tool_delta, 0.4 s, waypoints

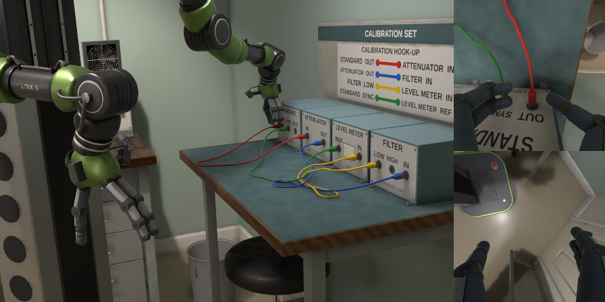R -207 329 806, 20 97 -10, 87 -23 -44, 126, tips 0 -75 146, 12 74 147, -12 74 147. L 143 343 1754, 10 99 -12, -21 14 97, 47, tips 0 33 131, 12 -32 131, -12 -32 131. Base. Camera 1257, -1 24 97, 100 5 0

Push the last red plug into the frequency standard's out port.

R499500500500500500500i500500500m500500500 L586481442500500500503t500501500i500498500m500498500 B500500500
